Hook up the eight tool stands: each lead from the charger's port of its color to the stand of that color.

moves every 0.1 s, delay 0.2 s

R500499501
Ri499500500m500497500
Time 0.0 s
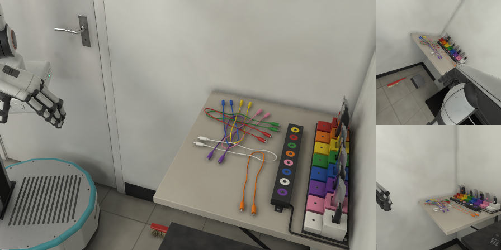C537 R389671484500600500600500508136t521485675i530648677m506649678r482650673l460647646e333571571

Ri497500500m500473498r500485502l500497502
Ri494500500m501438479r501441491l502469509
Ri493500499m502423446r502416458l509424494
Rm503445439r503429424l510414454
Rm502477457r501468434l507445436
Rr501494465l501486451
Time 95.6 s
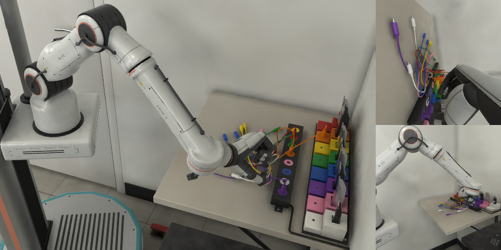C537 R566705470569572495524483596009t524545655i525589657m509561605r486557589l469555581e448598487

R503493539508508517500r500500503
R504493540508509517500
R505493540508510515500
R505494539507512514500
R505495538507513514500
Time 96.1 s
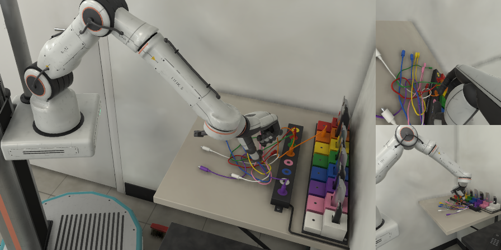C537 R567703492542591499545480587009t524545655i525589657m508562605r486557593l470555584e449594498

R506495537508515512500
R507495536508517511500
R507496534508517511500
R507496533509518510500
R508497532509520509500
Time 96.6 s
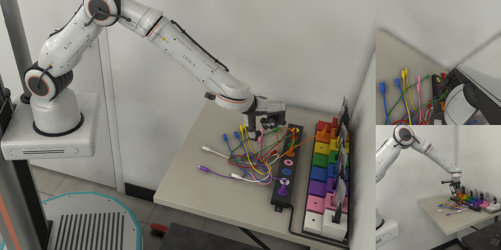C537 R569702512519598503572484567009t524545655i525589657m508562605r486557593l470555584e450591508

R508498530510521508500
R507500527511521508500
R506502525512522508500
R505505521513523507500
R504507517514523507500
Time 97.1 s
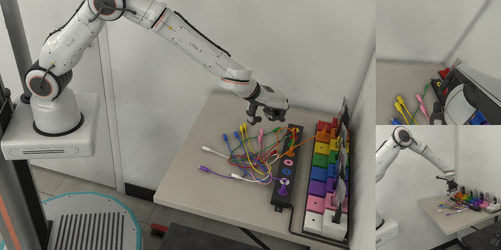C537 R573702528505598518595489531009t524545655i525589657m508562605r486557593l470555584e451591515

R503507512514521507500
R503506508512518506500
R502505505509513504500
R501503503506509502500
R499502501
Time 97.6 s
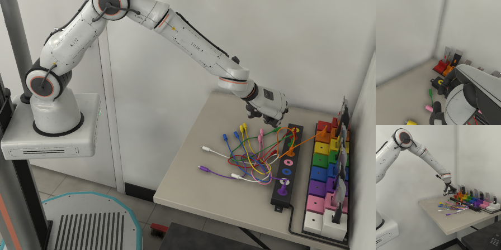C537 R575706536504592539600499493009t524545655i525589657m508562605r486557593l470555584e453592517

R499500500501501500500
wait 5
R499499499
hold
hold
hold
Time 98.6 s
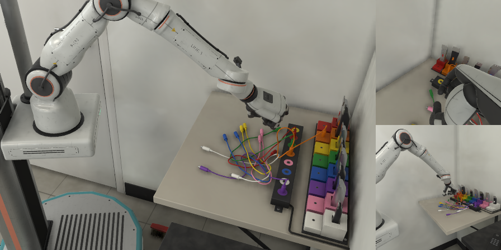C537 R575706536505591542599500489009t524545655i525589657m508562605r486557593l470555584e453592517

R499505504
R500511509
R500516512
R500517512
R500519509
R500520505
